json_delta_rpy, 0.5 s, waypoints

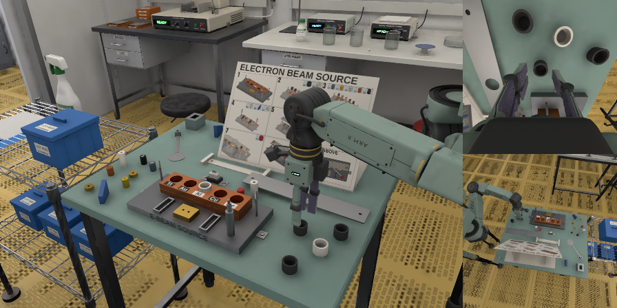R 470 262 61, 1 0 -100, 0 100 0, 46. Base. Camera 211 909 595, 49 -72 -49, -84 -54 -5

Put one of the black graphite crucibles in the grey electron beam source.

{"arm": {"position": {"x": 1.1, "y": 1.7, "z": -22.9}}, "base": {"forward": 0.0, "left": -0.2, "turn_left": 0.0}}
